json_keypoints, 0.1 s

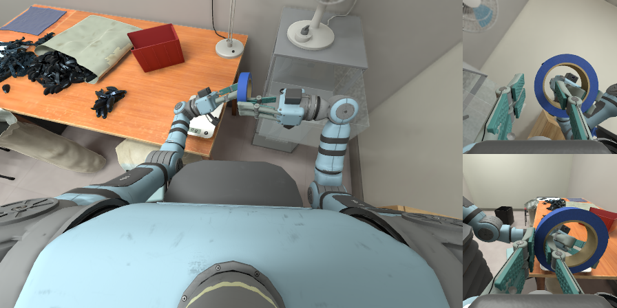R 375 -27 318, 17 97 -17, 98 -17 0, 14. L 458 -11 287, 2 -89 46, -84 24 49, 50. Camera 79 2 655, 40 1 -92, 4 -100 0
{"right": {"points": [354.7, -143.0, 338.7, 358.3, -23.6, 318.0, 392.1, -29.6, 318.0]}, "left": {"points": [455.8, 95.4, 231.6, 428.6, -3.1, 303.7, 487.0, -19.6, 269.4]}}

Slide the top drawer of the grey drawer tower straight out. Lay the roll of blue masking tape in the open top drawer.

{"right": {"points": [360.0, -163.1, 343.8, 372.2, -46.1, 317.9, 391.8, -49.9, 318.0]}, "left": {"points": [459.8, 117.5, 227.9, 432.6, 19.1, 299.9, 490.9, 2.6, 265.7]}}
